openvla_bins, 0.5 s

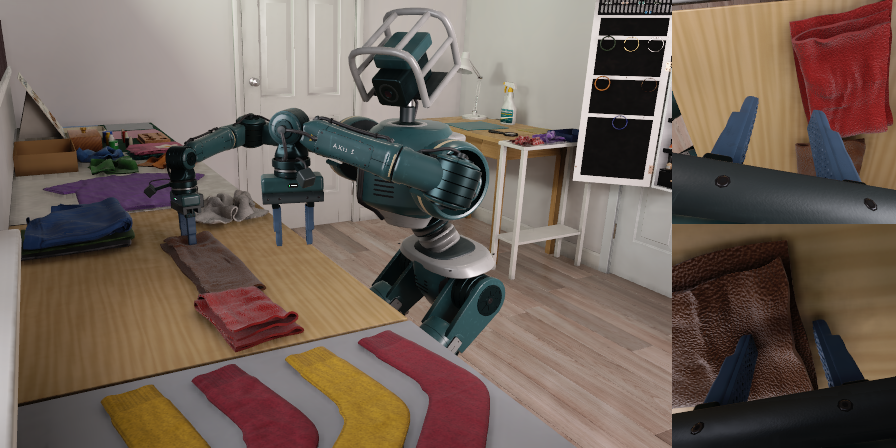R -386 36 1602, 4 97 24, -51 -19 84, 50. L -79 26 1148, 2 96 29, -99 6 -13, 45. Base. Camera 1337, 1 -95 -30

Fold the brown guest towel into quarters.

129 129 126 126 128 127 95 128 128 128 128 128 128 106 128 128 128
